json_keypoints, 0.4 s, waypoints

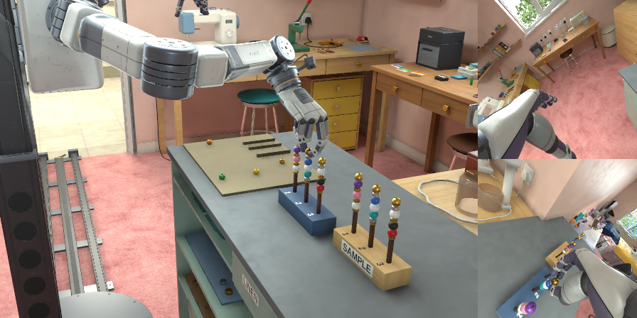R 521 -474 175, 0 0 -100, 34 -94 0, 15, tips 15 32 125, 24 61 125, 6 63 125, -10 42 56, -22 42 51. L 500 375 385, 0 0 -100, -96 -29 0, 96, tips 15 12 123, 21 -106 124, 4 -106 125, -13 -107 122, -28 -104 102. Base. Camera -22 -1452 591, 33 87 -37, 93 -36 0
{"right": {"points": [520.9, -473.7, 294.6, 515.4, -457.3, 174.6, 527.1, -490.0, 174.6], "thumb": [15.2, 32.5, 124.5], "index": [24.0, 61.3, 125.2], "middle": [6.0, 63.2, 125.3], "ring": [-9.6, 41.9, 56.0], "little": [-21.9, 41.6, 50.8]}, "left": {"points": [500.6, 375.0, 504.7, 444.8, 358.1, 384.8, 555.9, 391.5, 384.6], "thumb": [15.0, 12.0, 123.1], "index": [21.1, -105.7, 124.2], "middle": [4.0, -106.2, 125.3], "ring": [-12.6, -106.9, 121.5], "little": [-28.2, -104.4, 102.2]}, "base": [0.0, 0.0, 0.000]}

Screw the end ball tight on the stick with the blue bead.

{"right": {"points": [520.9, -473.9, 296.1, 504.2, -467.2, 176.1, 537.2, -479.4, 176.0], "thumb": [15.2, 31.5, 124.5], "index": [24.0, 62.6, 125.2], "middle": [6.0, 62.4, 125.4], "ring": [-9.6, 40.9, 58.0], "little": [-21.9, 40.3, 54.0]}, "left": {"points": [499.1, 374.6, 504.5, 443.6, 357.9, 384.6, 554.8, 390.9, 384.5]}}
